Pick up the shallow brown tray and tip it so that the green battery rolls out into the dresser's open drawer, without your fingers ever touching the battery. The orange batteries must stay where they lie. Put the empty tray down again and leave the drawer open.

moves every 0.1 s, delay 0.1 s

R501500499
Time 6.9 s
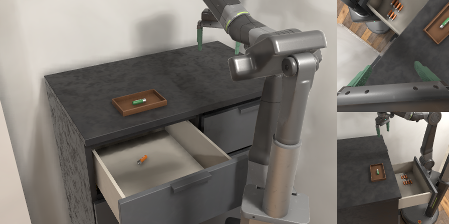C530 R540616549500600500404500529110e565584464

R497506499497502502500
R491517500493506506500
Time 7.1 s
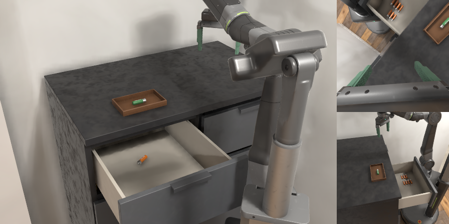C530 R539617548499600498405499530110e565584464

R485525501490508508500
R481527502488509509500
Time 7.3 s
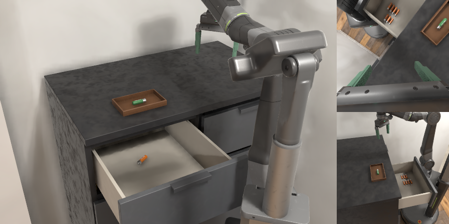C530 R536623549492599491407496536110e564585467

R477525502488510510500
R475524503488510511500
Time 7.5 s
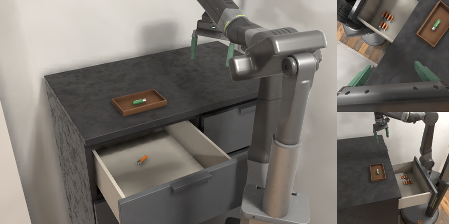C530 R531628550484597483410493543110e563585470

R474522503488510511500
R473520504488510510500
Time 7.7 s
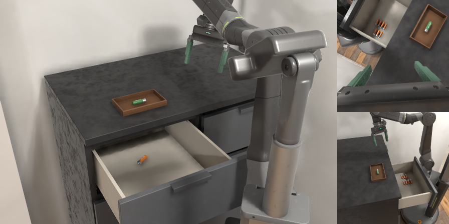C530 R525634550475594476414490551110e562586474

R471518504488510510500
R471517504488510511500
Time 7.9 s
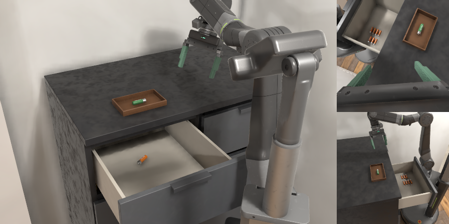C530 R519638552466589470419489558110e560587478

R472515504488510511500
R472513505488510510500
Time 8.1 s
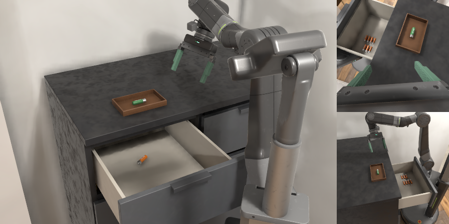C530 R512641553457583465425489565110e559588482

R473512504487509510500
R475511504487510511500
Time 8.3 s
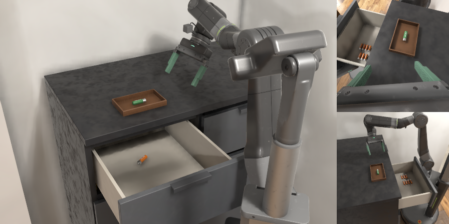C530 R506644554448576460430490571110e558589486

R477509503488510511500
R479508502488510510500
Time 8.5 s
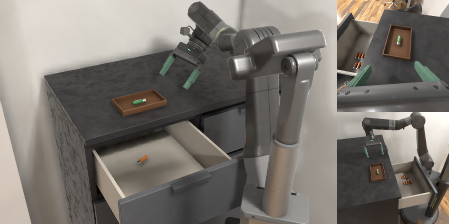C530 R501646555440567458437492577110e557591490

R482506502488510510500
R485505501488510510500
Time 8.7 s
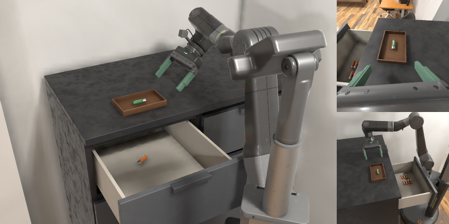C530 R496648556432559457443495582110e557591492

R489504500490509509500
R493503499491508508500
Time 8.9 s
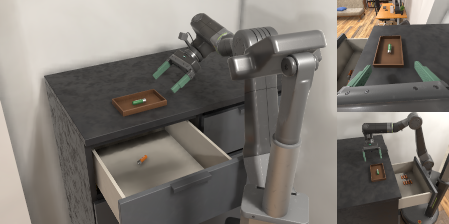C530 R493649556425550457449498586110e557592493

R497501499494505506500
R499500499
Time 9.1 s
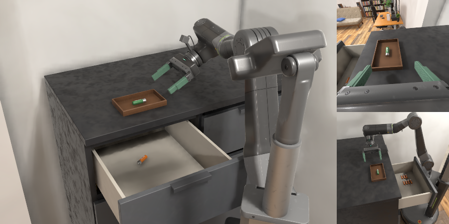C530 R492650556421544458453500588110e558592494

hold
R501499498500500500500
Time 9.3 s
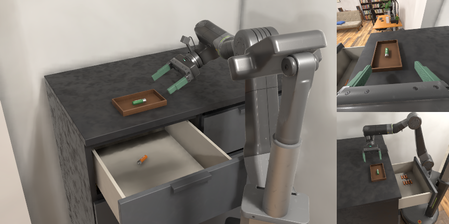C530 R492650556421544458453500588110e558592494

R501499498
R498498492
R494497482
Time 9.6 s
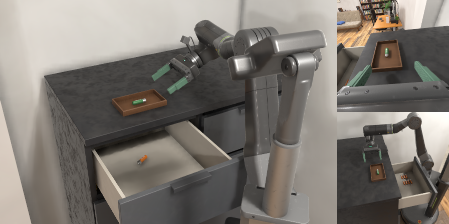C530 R492650556420544458453500588110e558592493

R490498477
R487502479
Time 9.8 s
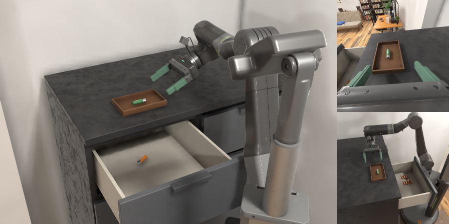C530 R490649552420544458453500588110e558590489

R488508485500499500500
R491513491
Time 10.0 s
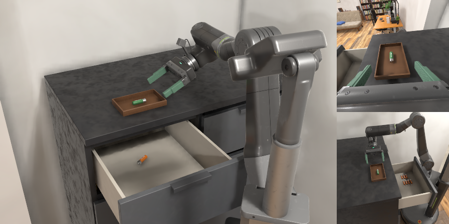C530 R487650548421544458453500588110e557590488

R495515495
R499513498500500500476
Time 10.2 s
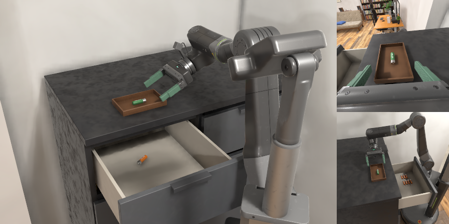C530 R485654546421544457453500588110e556590489

R501509499
R501504499
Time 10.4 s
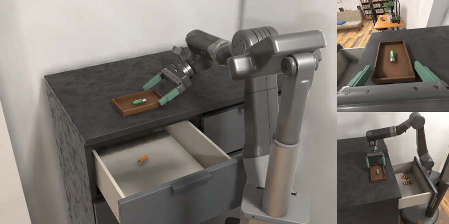C530 R485656546421544457453500588110e556591489

R501501499
hold
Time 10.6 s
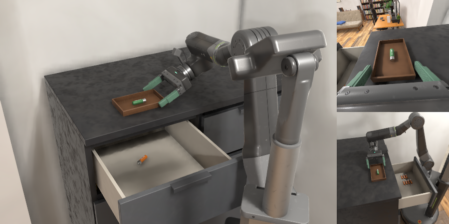C530 R485657546421544457453500588104e556591490

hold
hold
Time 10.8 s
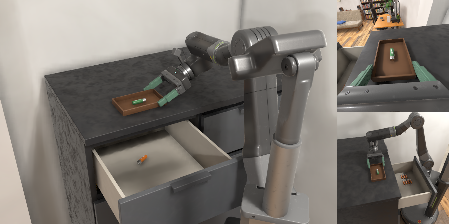C530 R485657546421544457453500588099e556591490

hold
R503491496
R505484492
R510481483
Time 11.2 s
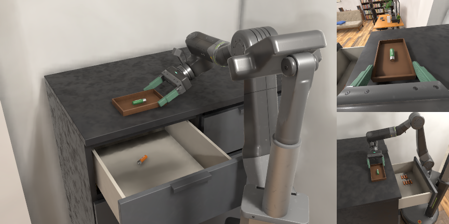C530 R485655546421544457453500588099e557590487

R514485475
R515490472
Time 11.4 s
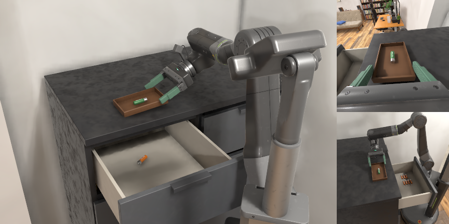C530 R488651542421544458453500588100e560588481

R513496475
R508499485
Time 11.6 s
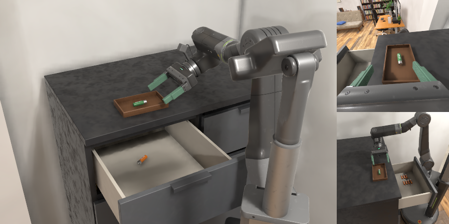C530 R491650536421544458453500588100e562586476

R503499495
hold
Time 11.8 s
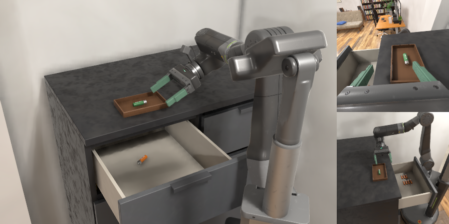C530 R492650533421544458453500588100e562586475

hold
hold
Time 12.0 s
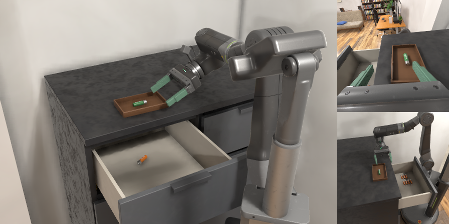C530 R492650533421544457453500588100e562586475

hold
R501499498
